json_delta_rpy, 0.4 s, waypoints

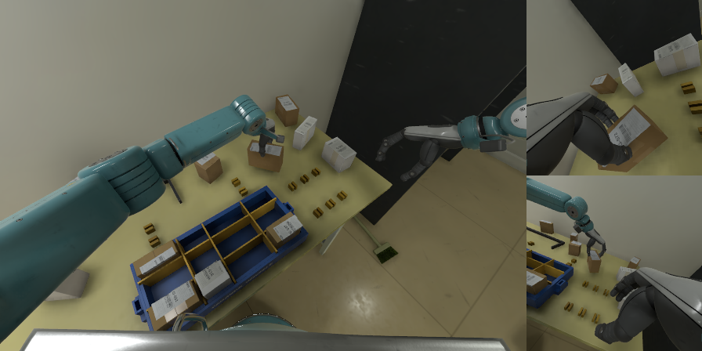R 470 -311 217, -19 33 -93, 87 50 0, 56, tips 15 12 124, 21 82 126, 4 82 125. L 636 1 114, 0 0 -100, -96 29 0, 45, tips 15 -16 124, 21 -75 125, 4 -76 125. Base. Head 1 52. Camera 126 1 611, 62 1 -79, 2 -100 0

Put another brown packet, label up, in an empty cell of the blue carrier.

{"right": {"position": {"x": -0.3, "y": 0.3, "z": 0.0}, "thumb": {"thumb_x": 0.3, "thumb_y": -0.7, "thumb_z": 0.8}, "index": {"index_x": 0.0, "index_y": 0.2, "index_z": 0.0}, "middle": {"middle_x": 0.0, "middle_y": 0.1, "middle_z": 0.0}}, "left": {"position": {"x": -58.7, "y": 7.4, "z": 43.7}, "rotation": {"roll": 0.9, "pitch": -0.2, "yaw": -21.5}, "grip": 0.31, "thumb": {"thumb_x": 1.1, "thumb_y": -11.4, "thumb_z": -1.0}, "index": {"index_x": -0.1, "index_y": 7.9, "index_z": -0.9}, "middle": {"middle_x": 0.0, "middle_y": 5.0, "middle_z": -1.0}}, "base": {"forward": -0.1, "left": 0.2, "turn_left": 0.0}, "head": {"pan": -0.1, "tilt": 0.1}}
